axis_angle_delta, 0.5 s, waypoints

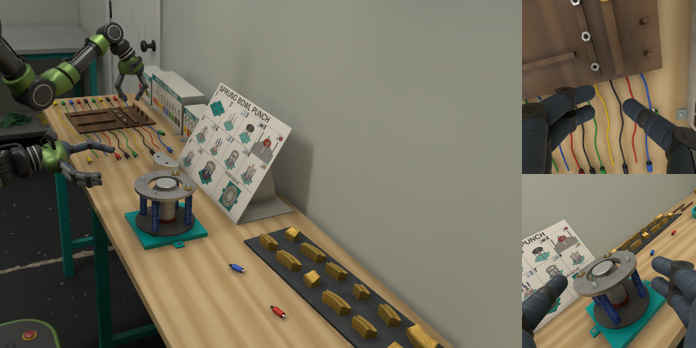R 343 -223 187, 85 -53 -7, -52 -79 -33, 86, tips 0 -52 146, 12 51 146, -12 51 147. L 612 436 119, -1 0 -100, 96 -28 -1, 27, tips 0 23 145, 12 -22 146, -12 -21 146. Base. Camera 64 -1441 783, 46 77 -44, 87 -48 9

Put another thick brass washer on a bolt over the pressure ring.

right position: 0.0 0.0 0.0; gripper: 8.6; thumb: 0.0 0.0 0.0; index: 0.0 0.0 0.0; middle: 0.0 0.0 -0.1
left position: 1.3 11.4 -5.9; rotation: 0.02 -0.01 1.00 17.7; gripper: 2.8; thumb: 0.0 0.0 0.0; index: 0.0 0.0 0.1; middle: 0.0 0.0 0.0
base: 0.0 0.0 0.0
